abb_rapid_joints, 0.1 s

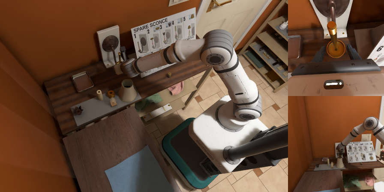R joints -38 37 98 -66 33 -79, 647 319 102, 65 -12 -75, -16 -99 2, 68. Torso joints 481. Base. Camera 111 641 962, 32 -33 -89, -60 -79 7
MoveAbsJ [-38.0,37.4,97.6,-65.8,32.7,-79.4], vmax, fine, tool0;
g_MoveTo 68.4;
Set_torso [480.6];
Set_base [0.0,0.0,0.0];

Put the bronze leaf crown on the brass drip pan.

MoveAbsJ [-37.9,37.4,97.5,-65.6,32.7,-79.6], vmax, fine, tool0;
Set_base [-0.2,0.0,0.0];
